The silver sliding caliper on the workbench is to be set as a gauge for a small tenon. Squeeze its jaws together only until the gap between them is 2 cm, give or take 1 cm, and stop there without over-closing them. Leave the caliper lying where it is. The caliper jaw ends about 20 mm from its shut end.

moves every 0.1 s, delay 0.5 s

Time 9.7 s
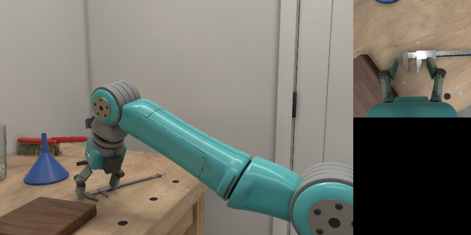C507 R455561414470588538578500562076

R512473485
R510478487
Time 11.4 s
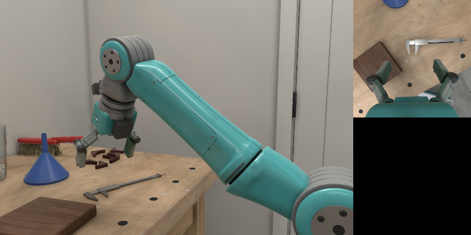C507 R462542404470588538578500562096

hold
hold
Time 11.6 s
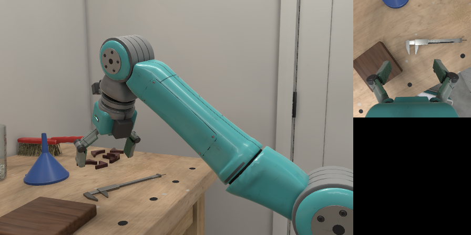C507 R462542404470588538578500562096

hold
hold
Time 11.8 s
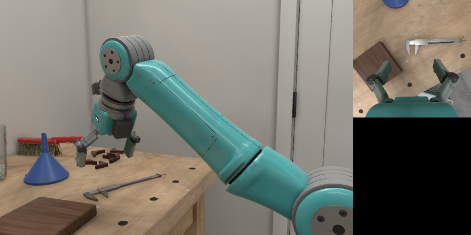C507 R462542404470588538578500562096

hold
hold
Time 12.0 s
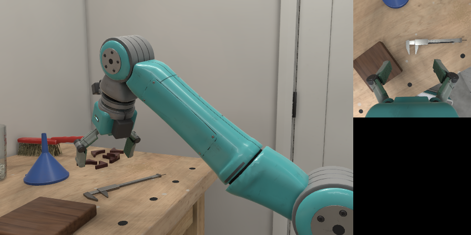C507 R462542404470588538578500562096

hold
hold
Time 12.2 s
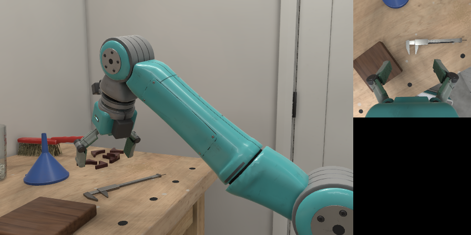C507 R462542404470588538578500562096

done
